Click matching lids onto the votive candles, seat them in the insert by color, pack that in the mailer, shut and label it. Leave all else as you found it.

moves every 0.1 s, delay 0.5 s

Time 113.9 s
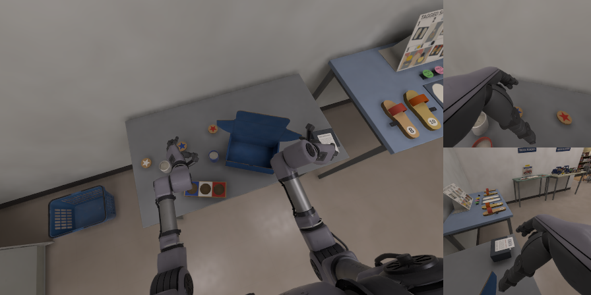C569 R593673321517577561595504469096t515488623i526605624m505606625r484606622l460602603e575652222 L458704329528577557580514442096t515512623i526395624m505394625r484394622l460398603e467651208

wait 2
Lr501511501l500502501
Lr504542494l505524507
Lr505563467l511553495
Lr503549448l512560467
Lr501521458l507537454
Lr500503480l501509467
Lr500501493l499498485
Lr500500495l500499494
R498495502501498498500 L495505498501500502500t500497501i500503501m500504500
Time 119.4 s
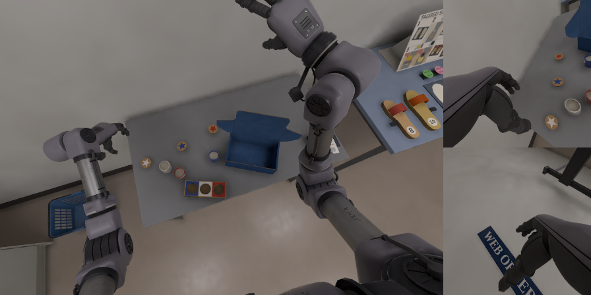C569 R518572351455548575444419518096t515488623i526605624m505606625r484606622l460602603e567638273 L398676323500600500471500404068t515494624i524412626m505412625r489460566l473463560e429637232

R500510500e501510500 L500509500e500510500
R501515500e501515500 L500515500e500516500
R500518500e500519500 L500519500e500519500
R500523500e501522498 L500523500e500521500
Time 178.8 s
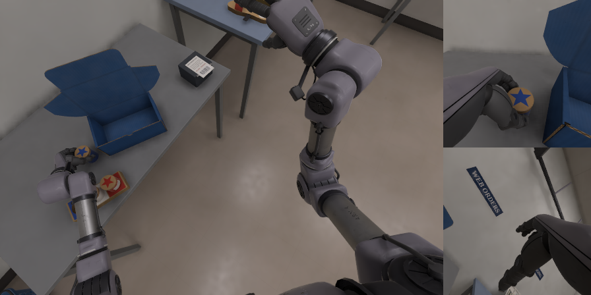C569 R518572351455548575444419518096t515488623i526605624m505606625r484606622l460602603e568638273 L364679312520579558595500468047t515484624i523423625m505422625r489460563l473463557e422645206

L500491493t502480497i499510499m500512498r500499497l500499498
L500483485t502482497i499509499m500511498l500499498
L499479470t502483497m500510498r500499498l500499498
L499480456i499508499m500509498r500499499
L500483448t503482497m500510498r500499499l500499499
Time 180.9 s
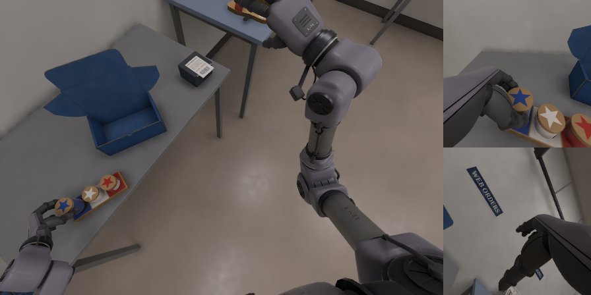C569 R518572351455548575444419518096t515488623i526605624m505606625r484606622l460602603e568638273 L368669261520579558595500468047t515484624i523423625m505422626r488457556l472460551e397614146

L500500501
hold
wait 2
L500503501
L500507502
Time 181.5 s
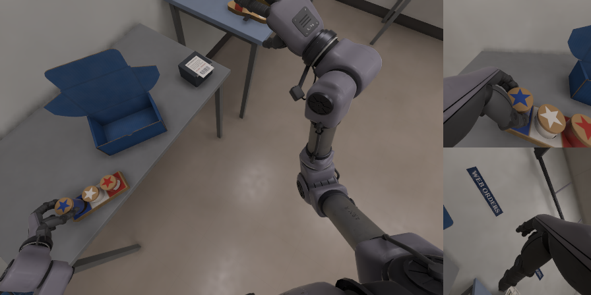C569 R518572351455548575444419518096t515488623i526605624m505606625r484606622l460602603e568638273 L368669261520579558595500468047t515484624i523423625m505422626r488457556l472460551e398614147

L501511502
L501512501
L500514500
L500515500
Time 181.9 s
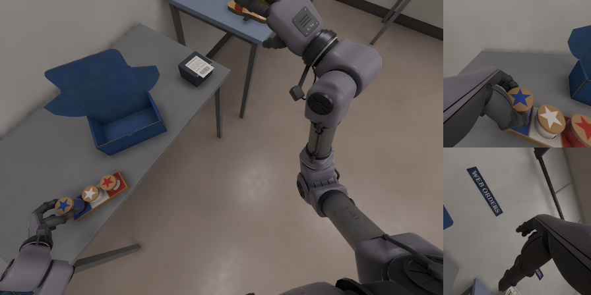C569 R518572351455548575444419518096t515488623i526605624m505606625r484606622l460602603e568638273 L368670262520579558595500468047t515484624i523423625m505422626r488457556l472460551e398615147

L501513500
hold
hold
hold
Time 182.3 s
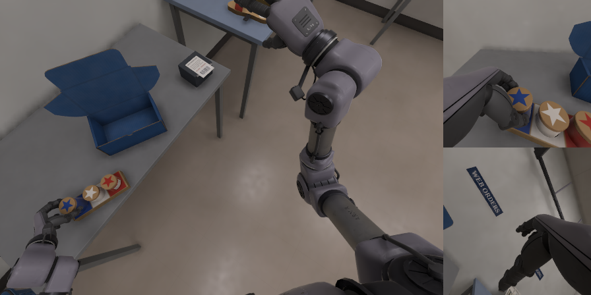C569 R518572351455548575444419518096t515488623i526605624m505606625r484606622l460602603e568638274 L368674262520579558595500468047t516484624i523423625m505422626r488457556l472460551e404622148

Lt501482497i499509499m500510498
Lt500494500i500503500m500503500
Lt500501500i500499500m500499500
hold
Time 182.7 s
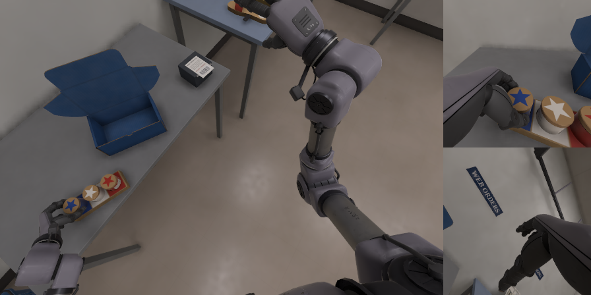C569 R518572351455548575444419518096t515488623i526605624m505606625r484606622l460602603e568638273 L369677262520579558595500468047t516484624i523423625m505422626r488457556l472460551e407625149

Li500499500m500499500
Lt500501500i500499500m500499500
L500500500t500502500i500497500m500497500
Lt500505500i501495500m500495500r500501503l500501502
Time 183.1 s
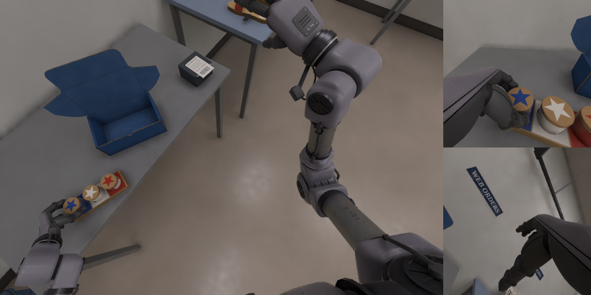C569 R518572351455548575444419518096t515488623i526605624m505606625r484606622l460602603e568638273 L369677262520579558595500468050t516486625i523422625m505421626r488457556l472460551e407625149

Lt499504500r500501505l500501504
Lt499502500i500498500r500501506l500501504
Lr500501506l500501505
Lr500501505l500501504
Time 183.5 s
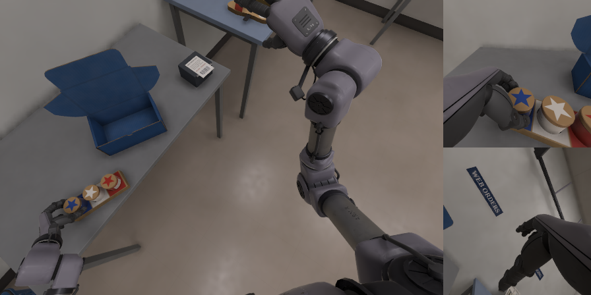C569 R518572351455548575444419518096t515488623i526605624m505606625r484606622l460602603e568638273 L369677262520579558595500468053t516488625i524420625m505419626r488457556l472460551e407625149

Ll500501504
Lr500501502
hold
L500498500t500502500i500498500m500498500
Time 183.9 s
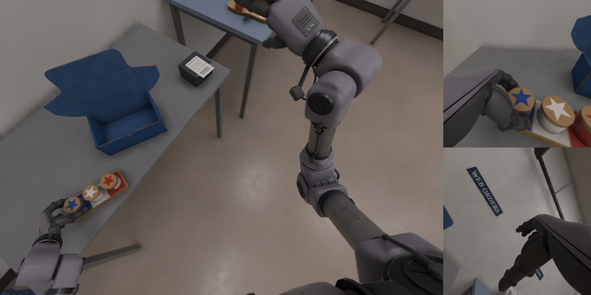C569 R518572351455548575444419518096t515488623i526605624m505606625r484606622l460602603e568638273 L369677262520579558595500468061t515491625i524416625m505415626r489459562l473461555e407625149

L500486500t500503500i500497500m500497500
L500474500498502501500t500502500i500498500m500499500
L502471504495506504500t500504500i500496500m500496500
L506476507491510507500t500507500i501493500m500493500
L511485510489512508500t500510500i501490500m500490500
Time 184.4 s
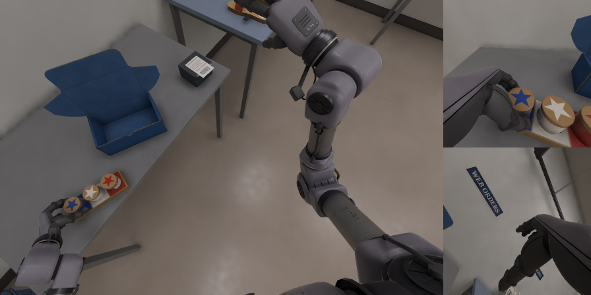C569 R518572351455548575444419518096t515488623i526605624m505606625r484606622l460602603e568638273 L369677262520579558595500468061t515491625i524415625m505415626r489460566l473462559e406625149

L512492510488513509500t500511500i501490500m500490500
L512497511488513509500
L512497511488513509500
L513497512488513508500m500499499
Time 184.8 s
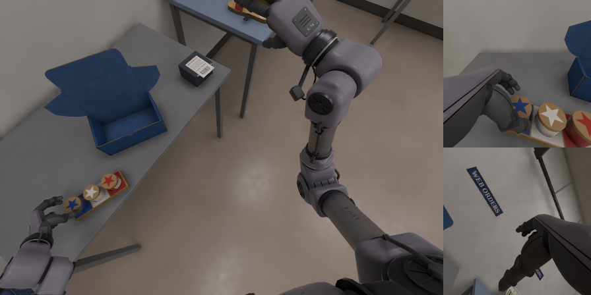C569 R518572351455548575444419518096t515488623i526605624m505606625r484606622l460602603e568638273 L370667263520583552592502461071t515496625i524410626m505410626r489460566l473462559e397614148

L512497511488513508500
L512498511488513509500
L512498511488513509500
L512499510488513509500
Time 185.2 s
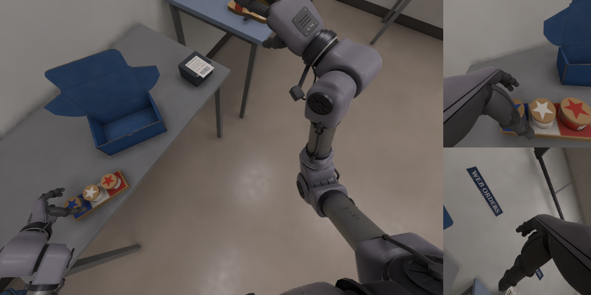C569 R518572351455548575444419518096t515488623i526605624m505606625r484606622l460602603e568638273 L374665267516593533583505444092t515507625i525400626m505400626r489460566l473462559e400623155

L511500510489512508500
L508505507491510507500
L505509504494507505500
L502509501
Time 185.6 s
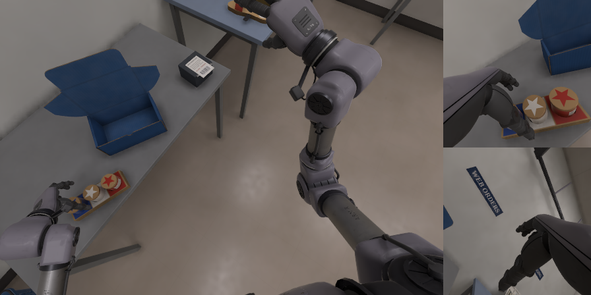C569 R518572351455548575444419518096t515488623i526605624m505606625r484606622l460602603e567638273 L379665270509599515571504430092t515507625i525400626m505400625r489460566l473462559e409636167

L501505500498501501500
hold
L500500500
hold
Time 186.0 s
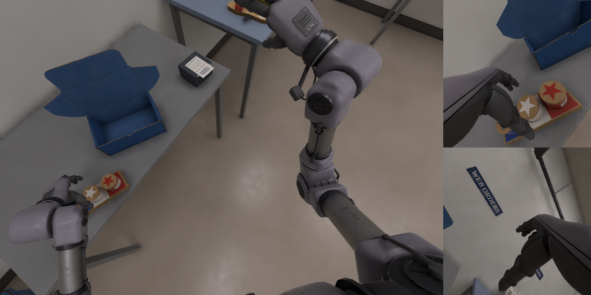C569 R518572351455548575444419518096t515488623i526605624m505606625r484606622l460602603e568638273 L382666273500600501560501420092t515507625i525400626m505400625r489460566l473462559e419644178

hold
hold
Lt500501500i500498500m500499501r500501505l500501501
Lt500503499i500496499m500497500r500498526l501503514
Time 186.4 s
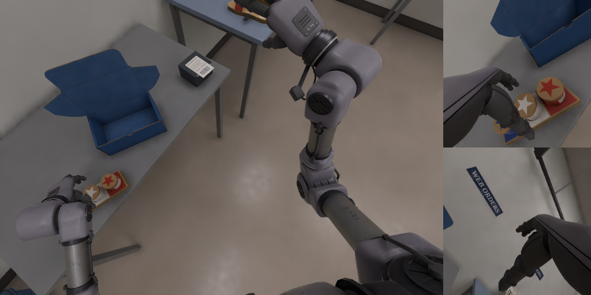C569 R518572351455548575444419518096t515488623i526605624m505606625r484606622l460602603e568638273 L382668273500600499559500419092t515507625i525400626m505400625r489460566l473462559e420645179

Lt500504499i500496499m500495500r498471550l499490538
Lt500504499i500497499m500495500r496443548l492457546
Lr495443527l487437527
Li500499500r497467506l490452506
Lr499485498l495475494
Lr499491498l498491496
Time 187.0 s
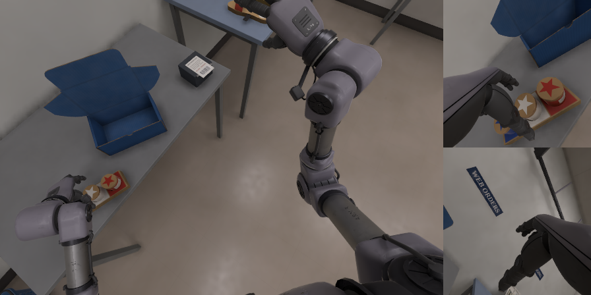C569 R518572351455548575444419518096t515488623i526605624m505606625r484606622l460602603e568638273 L382668273500600499559500419096t515509624i526397625m505398625r489461584l474466569e420645179

hold
L500503501t500494502i500502501m500502500r500502500l500499500
L501514502i500505501m500505500r500505500l501502501
L502525503501500499500t500495501
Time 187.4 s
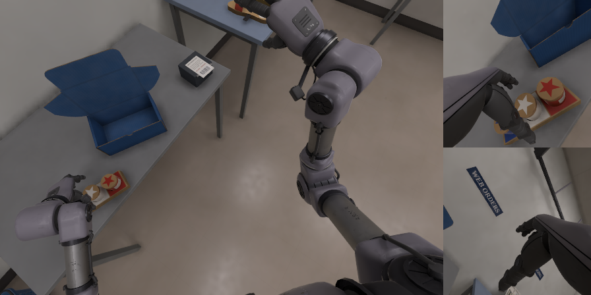C569 R518572351455548575444419518096t515488623i526605624m505606625r484606622l460602603e568638273 L382668273500600499559500419096t515512623i526394624m505394626r485402623l462405606e420645179

L502533502i500504500m500504500r500503500
L501534500t500496501i500502501m500501500r500504500l501502501
L500527500t500501500i500501500r500501500
L500519500t500498500i500504500m500503500r500502500l500499500
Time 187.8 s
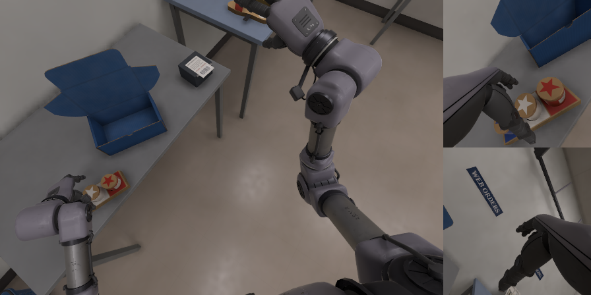C569 R518572351455548575444419518096t515488623i526605624m505606625r484606622l460602603e568638273 L382668273500600500559500419096t515509624i526396625m505395625r484397622l460399604e422646180

L500509500t500495499i499507499m500506499r500505500l500501501
L500503500t500491500i499508500m500509500r501508500l501504502
Lt500491499i500504500m500510500r501510500l502507503
Lt500491499i500501500m500506500r500505500l502508503
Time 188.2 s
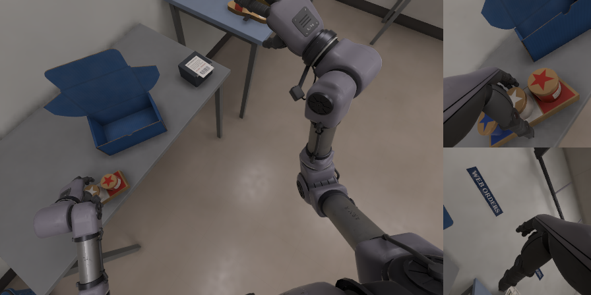C569 R518572351455548575444419518096t515488623i526605624m505606625r484606622l460602603e568638273 L383682274501600500559500419090t515505625i525400626m505399625r485402622l461402605e427648179

Lt500492501i500505500m500501500r500501500l501507502
Lt501482501i499511501m500502500r500502500
Lt501474500i499514501m500505500r500503500
Lt501474499r500504500
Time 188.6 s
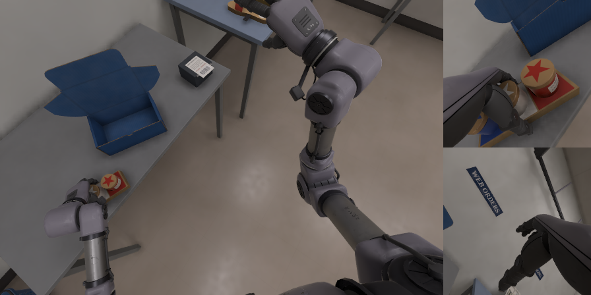C569 R518572351455548575444419518096t515488623i526605624m505606625r484606622l460602603e568638273 L383685274500600500559500419077t515499625i525408625m505407625r485408622l462405607e428648179

Lt501473498i499515499m500507499l500503501
hold
Lm500507500l500503501
Lm500506500r500504500l500502501
L501496501
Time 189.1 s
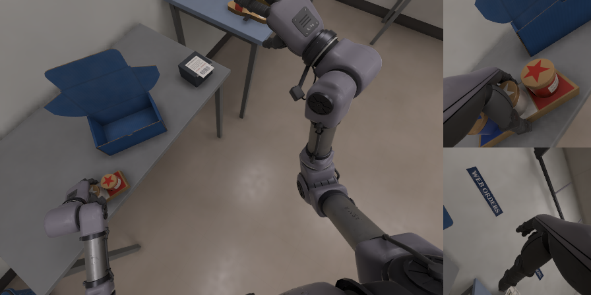C569 R518572351455548575444419518096t515488623i526605624m505606625r484606622l460602603e568638273 L383685274500600500559500419072t515496625i524410626m505409625r485409622l463412609e428648179

L503484505500501500500
L507471513500502500500t502474498l499501500
L512460526501503500500
L518458537500504500500i499515500l499499500
L520460544500504500500i499515500l498497499
L518465548500504500500
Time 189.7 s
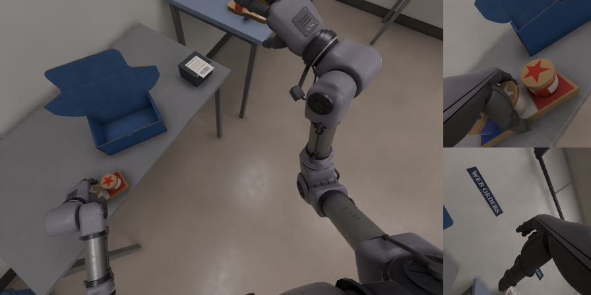C569 R518572351455548575444419518096t515488623i526605624m505606625r484606622l460602603e568638274 L384683274501600500559499419072t515496625i524410625m505409625r485409622l463413610e428648180

L515469551500503500500i499515500l498498499
L513474552500502500500i499515500l498499499
L512477555500502500500i499515500l498498499
L512482556500503501500i499515500l498497499
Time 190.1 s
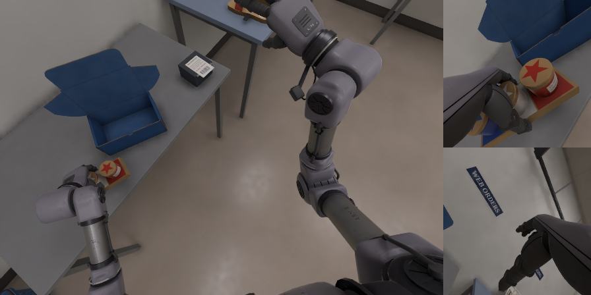C569 R518572351455548575444419518096t515488623i526605624m505606625r484606622l460602603e567638273 L390668287501600500555500416072t515496625i524409625m505409625r485409622l464413610e434650198

L511487557501503501500i499515500l498497499
L511492557501503500500i499515500l498497499
L510497557i499515500l498498499
L508502554501502500500i499515500l498498499
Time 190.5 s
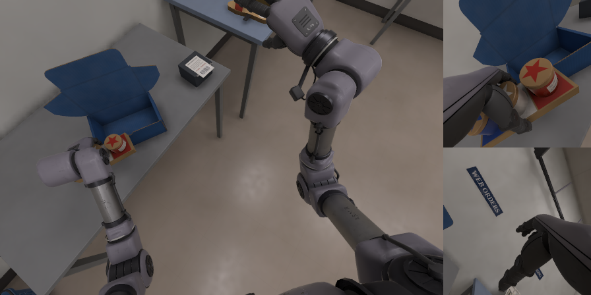C569 R518572351455548575444419518096t515488623i526605624m505606625r484606622l460602603e567638273 L396657309501600500552499414072t515496625i524409625m505409625r485409622l464414610e442645224

L506506541501502500500i499515500l498498499
L504508526501502501500i499515500l497497499
L501506512i499515500l497497499
Li499515500l497498499
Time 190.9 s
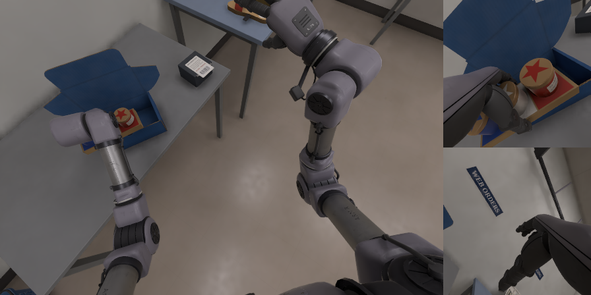C569 R518572351455548575444419518096t515488623i526605624m505606625r484606622l460602603e567638273 L401654332501600500548499412072t515496625i524409625m505409625r485409622l464413610e446634244

L499499501i499515500l500501500
hold
hold
Li499515500l499497499
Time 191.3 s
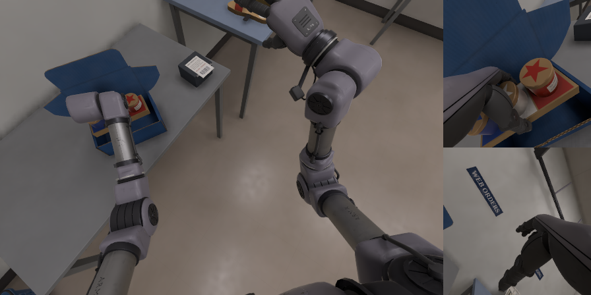C569 R518572351455548575444419518096t515488623i526605624m505606625r484606622l460602603e568638273 L403657345500600500546500411072t515496625i524409625m505409625r485409622l463412609e446627251

L499501501
L499509501499501500500
L500519501499502501500
L500527501
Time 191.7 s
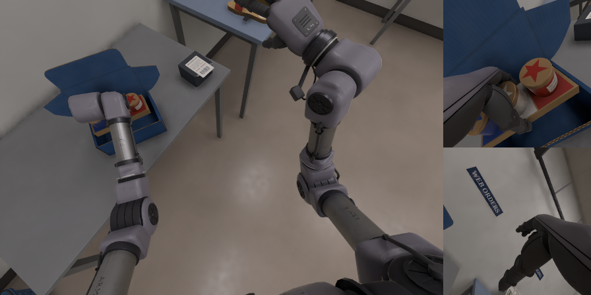C569 R518572351455548575444419518096t515488623i526605624m505606625r484606622l460602603e568638274 L403658345500600500546500411072t515496625i524409625m505409625r485409622l464415610e446627251

L500532501
L500532500500500500500
L500531500
L500527500
L499523501
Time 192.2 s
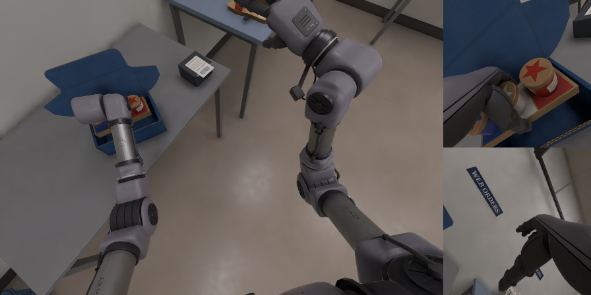C569 R518572351455548575444419518096t515488623i526605624m505606625r484606622l460602603e568638274 L403663345499600499544500410072t515496625i525409625m505409625r485409622l464414610e446627250

L499517501
L499511501
Li500515500l498497499
hold
